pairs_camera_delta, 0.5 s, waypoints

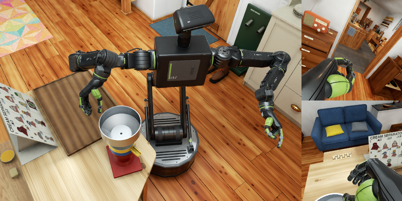R -233 44 1025, 19 94 27, -98 19 5, 28, tips 15 25 125, 21 68 125, 4 68 125, -13 69 121, -28 71 109. L 508 172 1118, -58 80 -15, -78 -49 39, 0, tips 32 -78 94, 29 -110 121, 6 -40 64, -10 -37 59, -22 -38 54. Base. Camera 1965, 3 -65 -76

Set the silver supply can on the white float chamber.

R: position x=-85 y=-37 z=+13 rotation rx=-0.1 ry=+0.1 rz=+0.1 thumb thumb_x=+0 thumb_y=+0 thumb_z=+0 index index_x=+0 index_y=+0 index_z=+0 ring ring_x=+0 ring_y=+0 ring_z=+0 little little_x=+0 little_y=+0 little_z=+0 | L: position x=-1 y=-1 z=+0 thumb thumb_x=+1 thumb_y=+0 thumb_z=+0 index index_x=+0 index_y=+0 index_z=+0 middle middle_x=+0 middle_y=+0 middle_z=+0 ring ring_x=+0 ring_y=+0 ring_z=+0 little little_x=-1 little_y=+1 little_z=+0
